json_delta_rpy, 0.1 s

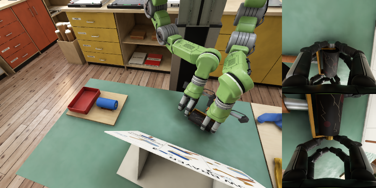R 451 -43 29, 35 -22 -91, 80 -43 41, 20, tips 19 -17 147, 18 19 147, -18 8 143, -18 -8 143. L 514 69 32, 0 0 -100, 85 -53 0, 16, tips 18 22 146, 18 -10 147, -18 -40 146, -18 36 146. Base. Camera 884 -123 603, -65 -20 -73, -21 97 -8

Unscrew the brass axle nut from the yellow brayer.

{"right": {"position": {"x": 1.3, "y": -0.5, "z": 0.6}, "rotation": {"roll": 5.6, "pitch": 9.2, "yaw": 0.2}, "grip": 0.20, "thumb": {"thumb_x": 0.0, "thumb_y": -1.6, "thumb_z": -1.1}, "index": {"index_x": 0.0, "index_y": 1.7, "index_z": -1.1}, "middle": {"middle_x": 0.0, "middle_y": 1.3, "middle_z": -0.2}, "ring": {"ring_x": 0.0, "ring_y": -1.3, "ring_z": -0.2}}, "left": {"grip": 0.01}}
